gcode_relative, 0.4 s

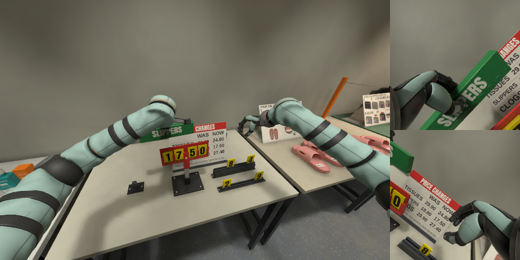R 605 -216 313, 11 25 -96, 95 24 18, 22, tips 12 22 105, 20 57 105, 6 57 105. L 594 120 343, 29 8 -95, -92 -26 -30, 16, tips 13 -24 104, 20 -53 105, 5 -52 105. Base. Camera 114 -1 627, 85 0 -52, 0 -100 0

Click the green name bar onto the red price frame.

T1 G91 G1 X-0.1 Y-0.7 Z-0.1 A0.0 B0.0 C0.0 S22.8
T2 G91 G1 X-13.2 Y-68.1 Z18.9 A0.2 B0.3 C0.6 S0.7
